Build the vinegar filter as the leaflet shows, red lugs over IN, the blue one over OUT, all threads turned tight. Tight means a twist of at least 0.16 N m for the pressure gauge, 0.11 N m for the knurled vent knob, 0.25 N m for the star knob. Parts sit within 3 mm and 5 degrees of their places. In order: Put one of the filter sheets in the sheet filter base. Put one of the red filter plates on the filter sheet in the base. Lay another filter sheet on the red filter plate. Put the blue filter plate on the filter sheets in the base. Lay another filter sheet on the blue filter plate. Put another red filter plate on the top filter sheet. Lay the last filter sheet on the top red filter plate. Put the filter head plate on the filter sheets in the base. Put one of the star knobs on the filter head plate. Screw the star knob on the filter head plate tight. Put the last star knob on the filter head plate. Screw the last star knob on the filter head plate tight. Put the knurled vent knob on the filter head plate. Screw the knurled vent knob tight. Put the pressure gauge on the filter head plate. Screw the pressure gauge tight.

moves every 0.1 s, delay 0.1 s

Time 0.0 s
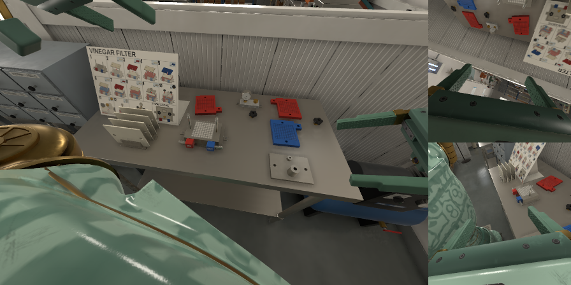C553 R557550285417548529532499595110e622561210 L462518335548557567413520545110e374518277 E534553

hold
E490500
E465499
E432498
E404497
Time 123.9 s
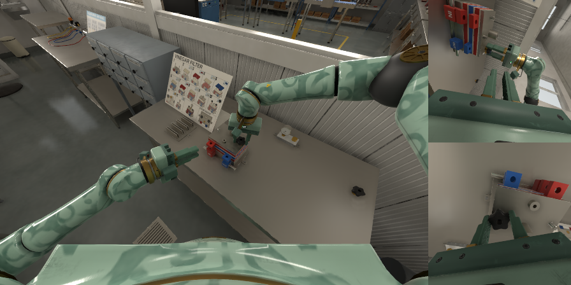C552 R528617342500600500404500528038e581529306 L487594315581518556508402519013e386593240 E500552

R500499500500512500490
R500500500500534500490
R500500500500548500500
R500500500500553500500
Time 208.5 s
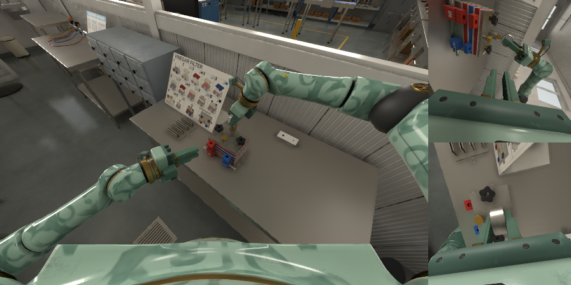C552 R521603357477595520565500576024e591543303 L487594315581518556508402519013e386593240 E500552

R500500500
hold
hold
hold
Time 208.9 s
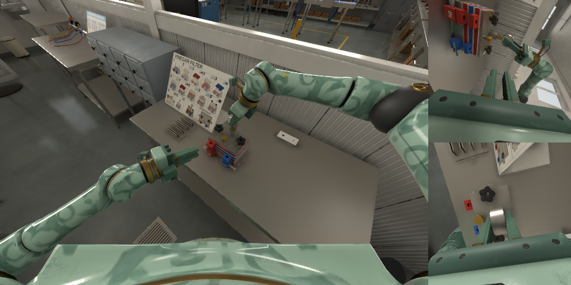C552 R521602357477595520565500576024e591543302 L487594315581518556508402519013e386593240 E500552

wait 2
R500500500500500500540
R500500500500500500540
R500500500500500500540
hold
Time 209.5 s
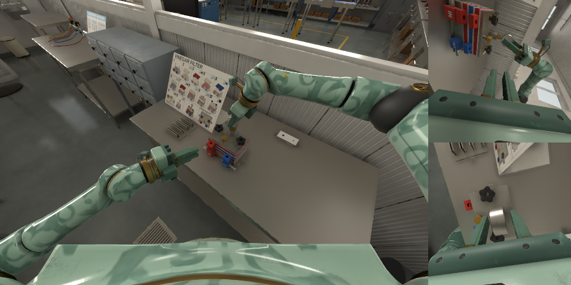C552 R521603357477595520565500576060e591543302 L487594315581518556508402519013e386593240 E500552

hold
hold
R500499499500497499500
R501500499501483494500
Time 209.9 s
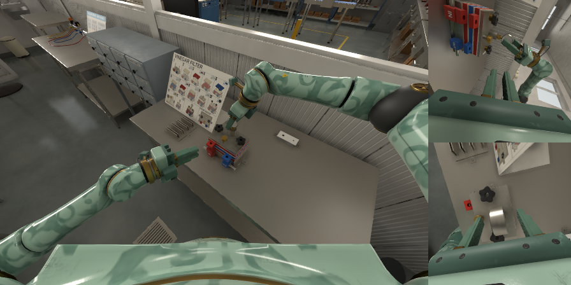C552 R521603357477595520565500576069e591543302 L487594315581518556508402519013e386593240 E500552

R501500499502468488500
R501499499501460486500
R501499499500459486500
R501500499499459488500
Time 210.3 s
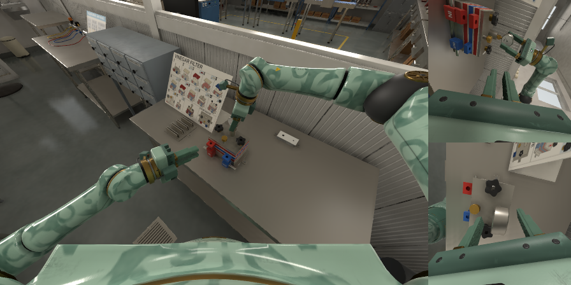C552 R521603357485598512522491597069e586538305 L487594315581518556508402519013e386593240 E500552

R501500499497459489500
R501499499496458490500
R501499499496458491500
R501499499498458494500
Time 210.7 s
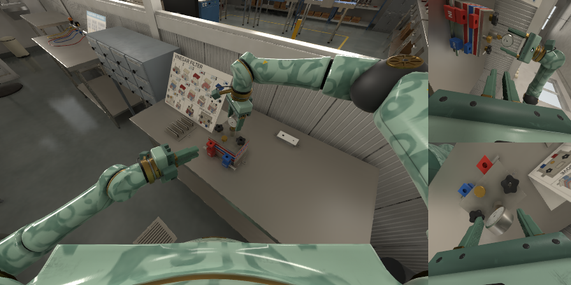C552 R521603356497600502461497592069e577533307 L487594315581518556508402519013e386593240 E500552

R500499499499461497460
R500499499500476500460
R500500500500491500460
R501500500500498500490
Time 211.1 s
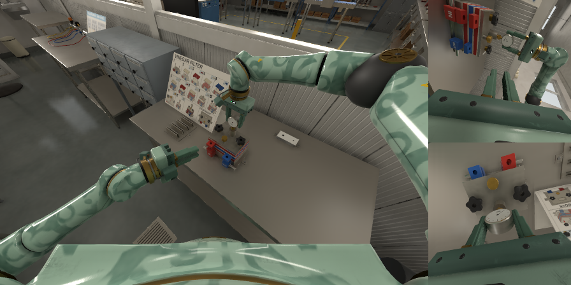C552 R521602356500600500424500565050e573531308 L487594315581518556508402519013e386593240 E500552

R501500500500504500490
R500500500500525500490
R500500500500547500500
R500500500500557500500
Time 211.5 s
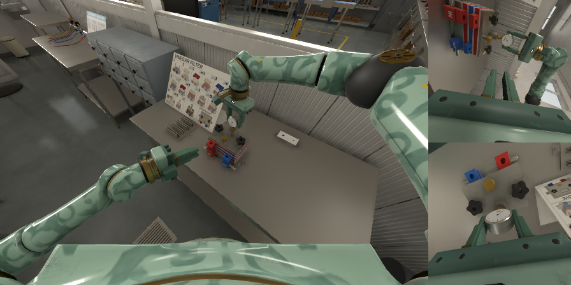C552 R521602356500600500442500582050e573531308 L487594315581518556508402519013e386593240 E500552

R500500500500559500500
R500500500500559500500
R500500500500559500500
R500500500500559500500e502509500
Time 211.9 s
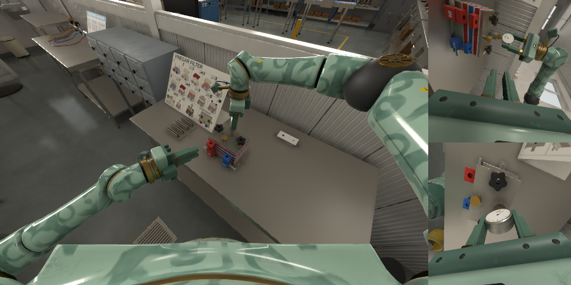C552 R521603356500600500526500597049e573533308 L487594315581518556508402519013e386593240 E500552

R500500501500559500500
R500500501500559500500
R500500501501558500500
R500500501501559500500
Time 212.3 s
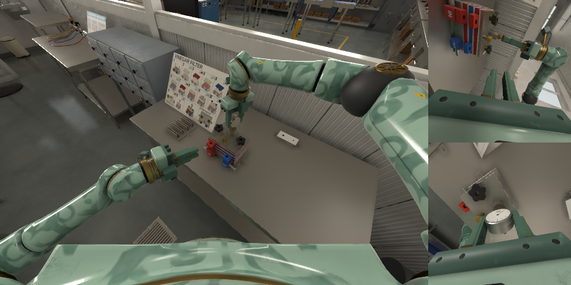C552 R521603356500600500591500542049e574536308 L487594315581518556508402519013e386593240 E500552

R500500501500560500500
R500500501500559500500
R501500501500559500500
R501500501500560500500
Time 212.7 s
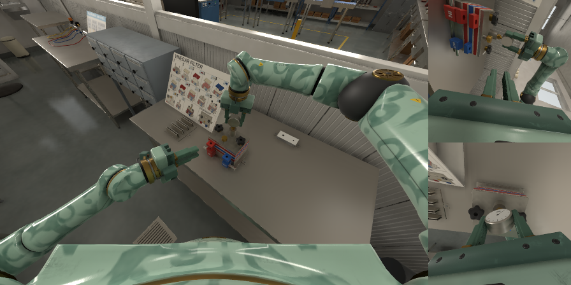C552 R521603356500600500590500457049e574539308 L487594315581518556508402519013e386593240 E500552

R501500501500560500500
R501499501500559500500
R501499501500559500500
R501499501500559500500e499512499
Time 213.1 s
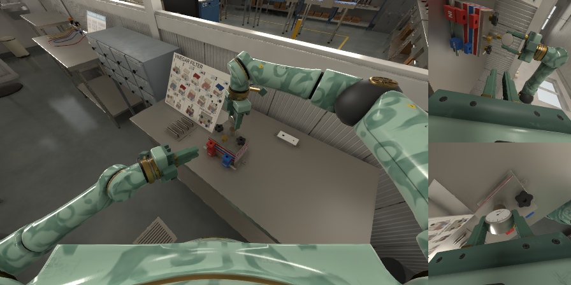C552 R521603356500600500523500403049e575542307 L487594315581518556508402519013e386593240 E500552

R501499501500558500500
R501499501500559500500
R501499501500555500519
R501499501501534500500
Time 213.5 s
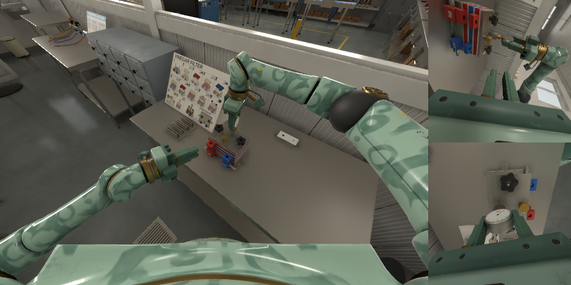C552 R521603356500600500440500420055e574547307 L487594315581518556508402519013e386593240 E500552

R500500499500512500500
hold
R500500499500496500500
R500500500500476500500
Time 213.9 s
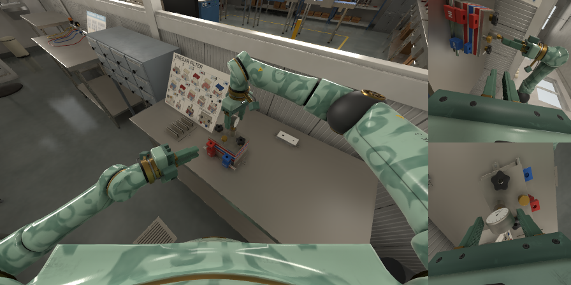C552 R521603356500600500426500433068e574548307 L487594315581518556508402519013e386593240 E500552

R500499500500455500500
R500499499500444500500
R500500499500443500500
R500500500500443500500
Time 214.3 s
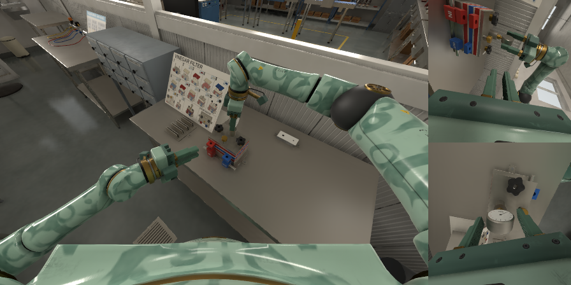C552 R521603356500600500482500402068e574546307 L487594315581518556508402519013e386593240 E500552

R500499500500443500500
R500499500500443500500
R500499499500443500500
R500499499500443500500
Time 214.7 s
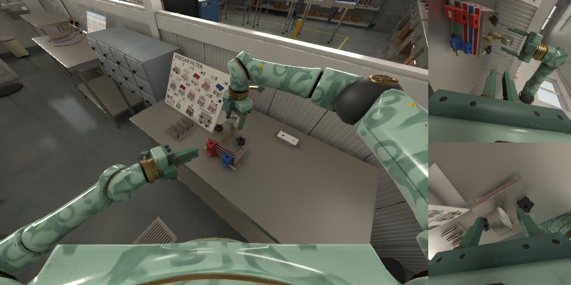C552 R521603356500600500563500422068e574541308 L487594315581518556508402519013e386593240 E500552

R501500500500443500500
R500500500500443500500
R500500499500443500500
R500499499500443500500
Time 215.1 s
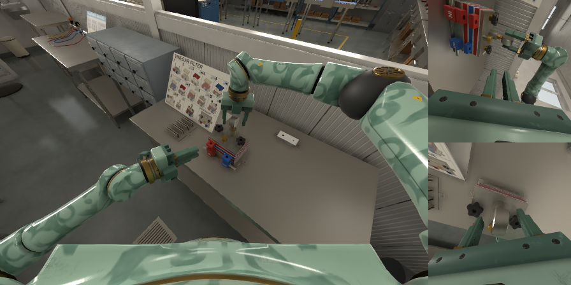C552 R521603356500600500600500496068e574538308 L487594315581518556508402519013e386593240 E500552

R501499500500443500500
R500499500500442500500
R500499500500442500500
R500500499500443500500e500498500
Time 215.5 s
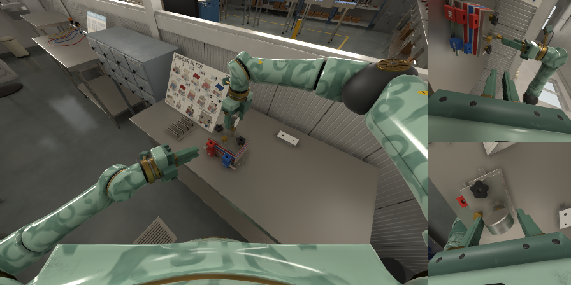C552 R521603356500600500568500573068e574535308 L487594315581518556508402519013e386593240 E500552

R500500499499443500500
R500500500499443500500
R500499500500442500500
R500499500500442500500
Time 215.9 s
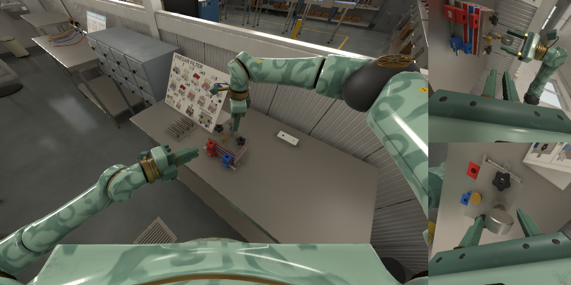C552 R521603356500600500489500599068e573533308 L487594315581518556508402519013e386593240 E500552

R501500499500447500500
R500499500500467500500
R500499500500488500500
hold
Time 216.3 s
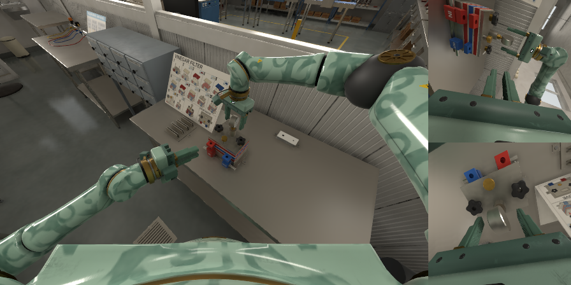C552 R521603356500600500434500575068e573531308 L487594315581518556508402519013e386593240 E500552

R500500499
R500500499500501500460
R500500499500500500460
R500499500500500500460
R500499500500500500465
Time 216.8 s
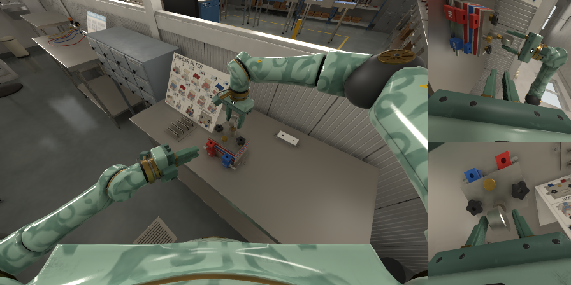C552 R521603356500600500433500575036e573531308 L487594315581518556508402519013e386593240 E500552

hold
hold
R501499500500504500500
R501499500500524500500
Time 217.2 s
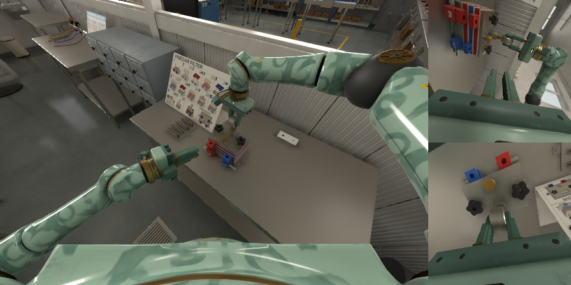C552 R521603356500600500433500575024e573531308 L487594315581518556508402519013e386593240 E500552

R501499500500545500500
R500499500500555500500
R500499500500558500500
R500499500500557500500
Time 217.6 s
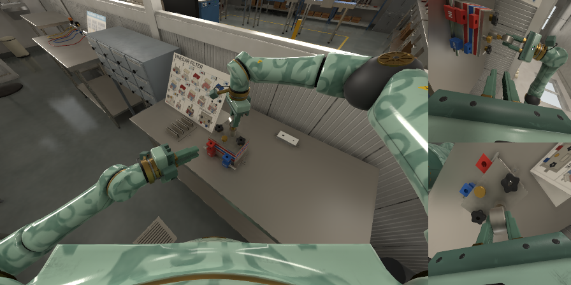C552 R521603356500600500483500599024e573533308 L487594315581518556508402519013e386593240 E500552

R500499500500557500500
R500499500500558500500e502509500
R500499501500558500500
R500499501500557500500
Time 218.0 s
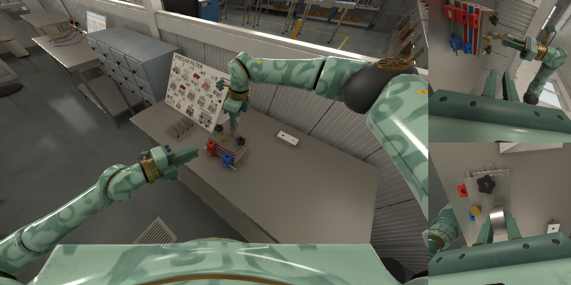C552 R521603356500600500564500577024e574535308 L487594315581518556508402519013e386593240 E500552

R500499501501557500500
R501499501501557500500
R501499501500557500500
R501499501500558500500
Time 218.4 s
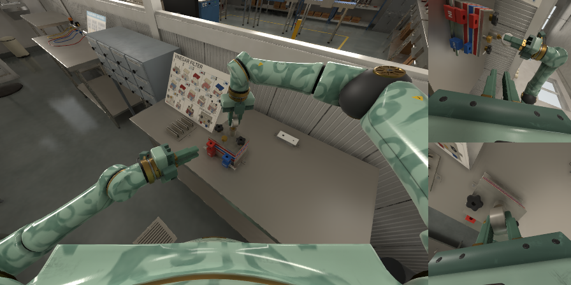C552 R521603356500600500600500503024e574538308 L487594315581518556508402519013e386593240 E500552

R500499501500558500500
R500499501500557500500
R501499501500558500500
R501499501500558500500
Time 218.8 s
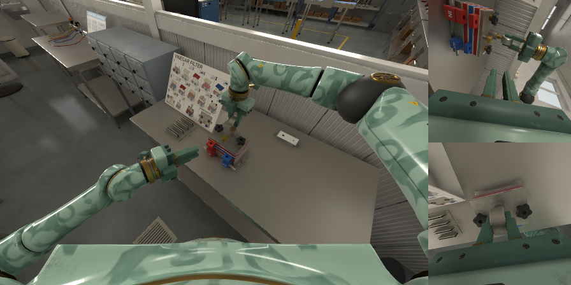C552 R521603356500600500568500427024e575541308 L487594315581518556508402519013e386593240 E500552

R501499501500558500500
R501499501500557500500
R501499501500558500500
R500499501500558500500e498512499
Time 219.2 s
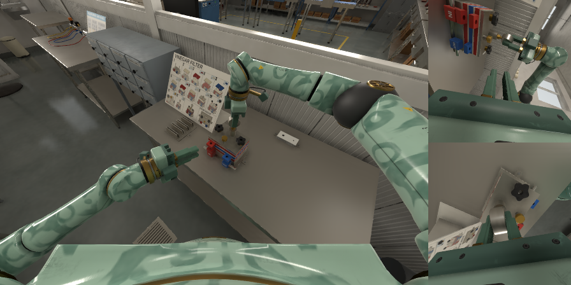C552 R521603356500600500489500401024e575544307 L487594315581518556508402519013e386593240 E500552

R500499501500554500540
R500499501500533500540
R501499501500512500540
R501499501500502500540
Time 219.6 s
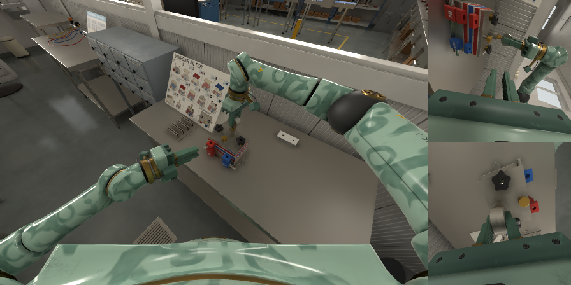C552 R521603356500600500426500433024e574548307 L487594315581518556508402519013e386593240 E500552

R501499501500499500540
R500499500500499500540
R500499499500499500512
hold
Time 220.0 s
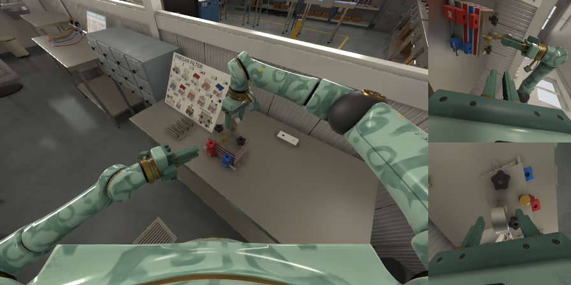C552 R522603356500600500425500434066e574548307 L487594315581518556508402519013e386593240 E500552

R500500499500496500500
R500500499500476500500
R500500500500455500500
R500499500500444500500
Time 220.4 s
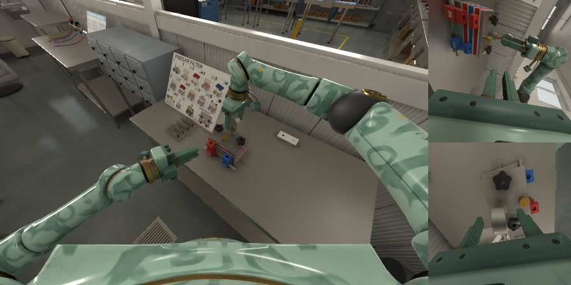C552 R521603356500600500435500424069e574548307 L487594315581518556508402519013e386593240 E500552

R500499499500443500500
R500499499500442500500
R500500499500443500500
R500500500500443500500
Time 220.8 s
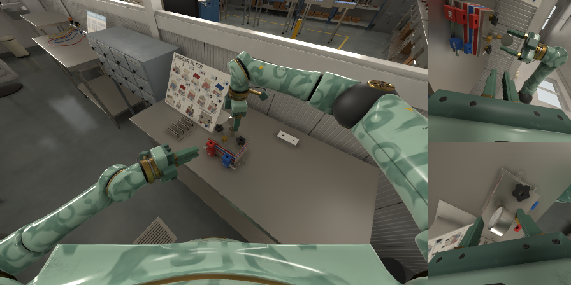C552 R522603356500600500514500401069e575543307 L487594315581518556508402519013e386593240 E500552

R500499500500443500500
R500499500500443500500
R500500499500443500500
R500500499500443500500
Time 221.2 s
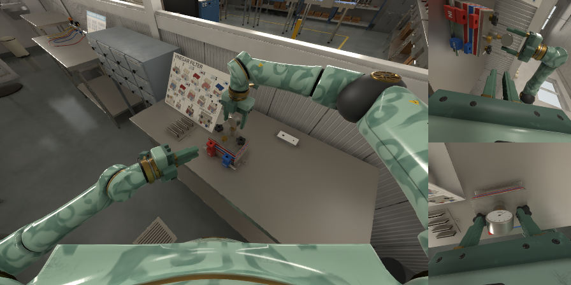C552 R521603356500600500584500446069e574540308 L487594315581518556508402519013e386593240 E500552

R500499499500442500500
R500499500500443500500
R501500500500443500500
R501499500500443500500
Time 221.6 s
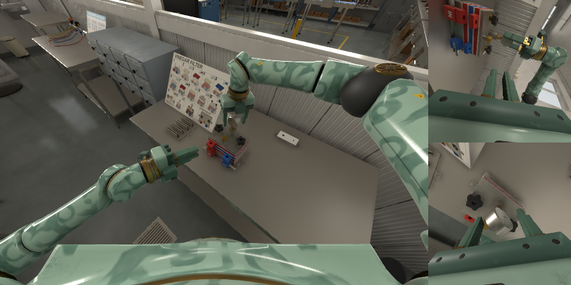C552 R521603356500600500596500528069e574536308 L487594315581518556508402519013e386593240 E500552

R500499499500443500500
R500500499500443500500
R500499500500442500500
R500499500499443500500
